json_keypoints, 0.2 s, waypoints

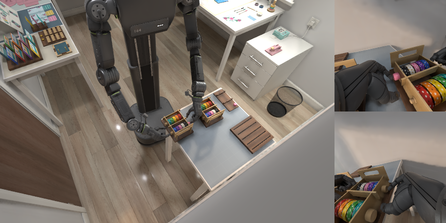R 477 -58 40, -12 86 -50, 99 14 0, 22, tips 12 16 104, 15 63 106, 6 36 62, -8 34 56, -18 33 50. L 456 103 42, 7 -57 -82, -99 -12 0, 20, tips 13 -16 104, 15 -61 105, 5 -37 62, -8 -34 55, -18 -33 50. Base. Camera 903 -245 986, -49 22 -84, 39 92 1
{"right": {"points": [491.2, -161.7, 99.7, 456.2, -61.3, 40.3, 497.6, -55.6, 40.3], "thumb": [12.1, 15.6, 104.4], "index": [14.7, 63.4, 106.3], "middle": [5.6, 36.4, 62.4], "ring": [-8.3, 33.8, 55.8], "little": [-18.1, 32.8, 50.4]}, "left": {"points": [447.4, 171.4, 140.3, 435.9, 100.5, 42.1, 476.0, 105.3, 42.2], "thumb": [13.0, -15.8, 104.2], "index": [15.2, -60.7, 105.3], "middle": [5.2, -36.9, 62.3], "ring": [-8.4, -34.1, 55.3], "little": [-18.0, -32.9, 49.8]}, "base": [0.0, 0.0, 0.000]}

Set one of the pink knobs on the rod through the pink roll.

{"right": {"points": [492.0, -165.7, 99.7, 456.9, -65.4, 40.3, 497.8, -59.6, 40.2], "thumb": [12.5, 15.3, 104.5], "index": [13.3, 63.3, 105.4], "middle": [5.5, 36.5, 61.7], "ring": [-8.3, 33.8, 55.5], "little": [-17.8, 33.4, 50.0]}, "left": {"points": [460.7, 173.0, 140.7, 449.4, 102.0, 42.5, 490.3, 107.2, 42.6], "thumb": [13.1, -15.8, 104.2], "index": [13.2, -62.7, 105.3], "middle": [5.0, -37.0, 61.9], "ring": [-8.4, -34.4, 54.7], "little": [-17.9, -32.9, 49.6]}, "base": [-0.2, -0.2, 0.000]}
